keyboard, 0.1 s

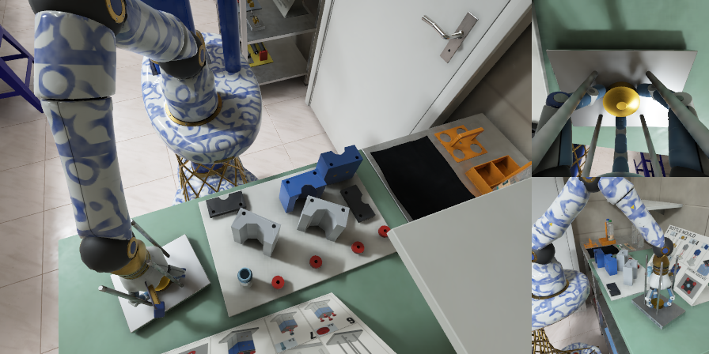R -223 678 119, 0 100 0, -100 0 -5, 52, tips 0 -32 146, 30 18 146, -30 18 146. Base. Camera 1535, 2 87 50, 100 -3 0

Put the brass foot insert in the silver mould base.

> z10 thumb 0 -2 0 middle -1 0 0
